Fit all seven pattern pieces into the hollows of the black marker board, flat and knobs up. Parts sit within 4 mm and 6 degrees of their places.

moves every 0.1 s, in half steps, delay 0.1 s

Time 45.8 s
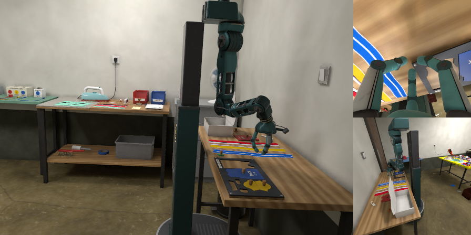C512 R617606579494600501424496436025t500479652i518510653m482510653e571561622

R526502606504454500500
R522500600506454499500
R519500594506454499500
R515500591506454499500
R512502589506454499500
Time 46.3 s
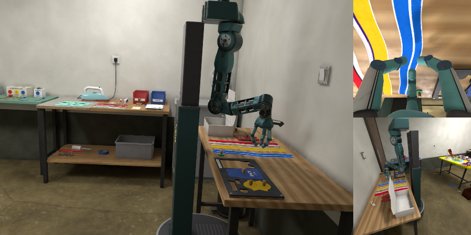C512 R623606606493600500457497410025t500479652i518510653m482510653e564561624

R510502587504454500500
R508502586504454500500
R508500586506454501500
R506500588506454501500
R507500590506456501500
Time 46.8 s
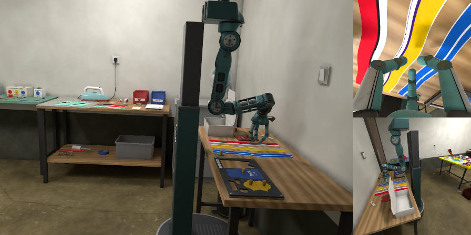C512 R625606629492600500498500400025t500479652i518510653m482510653e565561619

R505502592506456501500
R503500596506456501500
R504500600506456501500
R503500608506456501500
R500500617506458501500
